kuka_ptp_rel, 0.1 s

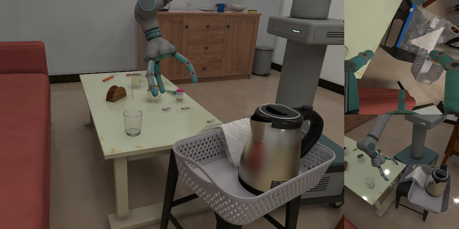R joints -12 74 5 43 25 73 -103, 657 191 667, -29 34 -89, -19 89 41, 163, tips 0 -91 179, 79 46 179, -79 46 179. Camera 838 1184 988, -17 -90 -39, -98 18 3

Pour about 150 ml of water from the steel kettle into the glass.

PTP_REL {A1 0.01, A2 -1.10, A3 0.24, A4 1.17, A5 2.72, A6 1.28, A7 2.39}
GRIP(175.3)
SET_thumb({thumb_x 0.0, thumb_y -6.9, thumb_z 0.0})
SET_index({index_x 5.9, index_y 4.5, index_z 0.0})
SET_middle({middle_x -5.8, middle_y 4.5, middle_z 0.0})
